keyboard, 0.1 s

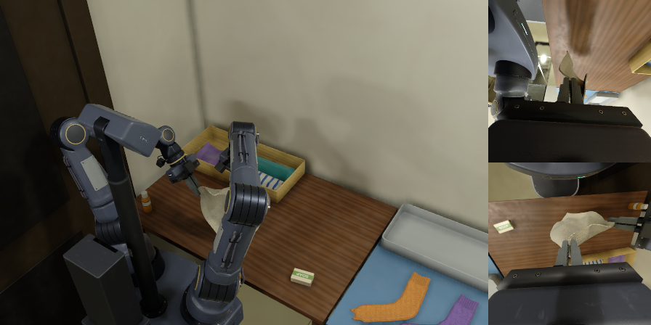R -85 1063 1214, -16 98 12, -81 -20 55, 4. L -218 1159 1297, 47 82 -33, 57 0 82, 3. Base. Camera 1376, -3 63 78, 100 5 0

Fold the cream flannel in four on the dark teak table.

R> a1 f4 i1 j1 x1 L> a4 r5 w2 i1 j2 x3
